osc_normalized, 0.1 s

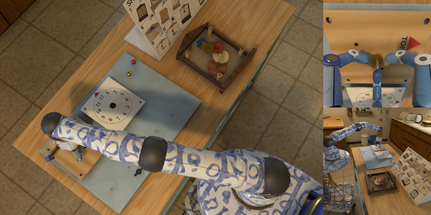R 662 228 47, 0 0 -100, 86 -51 0, 36, tips 0 -26 132, 22 13 132, -23 13 132. Base. Camera 209 279 1213, 22 -28 -93, -82 -57 -3

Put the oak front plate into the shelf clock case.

[0.001, -0.003, -0.017, 0.000, 0.000, 0.000, 0.50, 0.000, 0.000, 0.000, 0.000, 0.000, 0.000, 0.000, 0.000, 0.000, 0.000, 0.000, 0.000]
